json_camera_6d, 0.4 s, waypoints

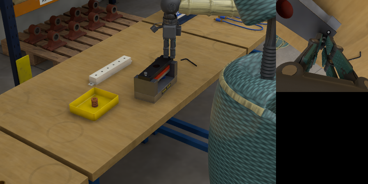R 141 -173 2064, 2 86 52, 16 -51 85, 12. Base. Camera 1051, -3 -86 -51
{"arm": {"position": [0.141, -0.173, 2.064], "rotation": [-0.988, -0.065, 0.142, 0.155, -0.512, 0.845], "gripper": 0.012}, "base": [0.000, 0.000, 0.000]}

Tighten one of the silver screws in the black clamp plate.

{"arm": {"position": [0.136, -0.169, 2.056], "rotation": [-0.576, -0.410, 0.707, 0.817, -0.307, 0.488], "gripper": 0.000}, "base": [0.000, 0.000, 0.000]}
